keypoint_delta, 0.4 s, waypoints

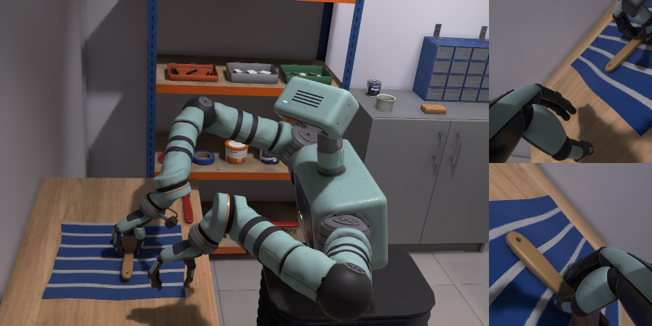R -206 834 1159, 0 100 0, -99 0 -12, 17, tips 13 24 104, 17 54 105, 3 54 105. L -84 770 973, -2 100 0, 99 2 12, 43, tips 13 -11 105, 18 -67 106, 4 -67 105. Base. Camera 850, 4 45 89, 100 -8 0

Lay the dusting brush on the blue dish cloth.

R500500500504500501495500500t500498500i500501500m500501500 L499500500506500500497501499t500501500i500500499m500499500 B500500501
